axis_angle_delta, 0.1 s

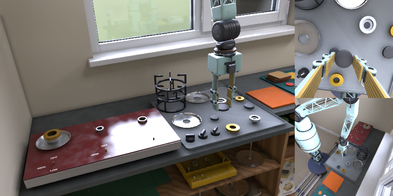R 122 -511 844, -1 0 -100, -100 1 1, 59. Base. Camera 749 416 1409, -25 -87 -43, -95 31 -7

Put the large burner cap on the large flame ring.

position: 5.9 -0.4 0.9; rotation: -0.04 -0.98 0.20 0.8; gripper: 5.2
base: 0.0 0.0 0.0
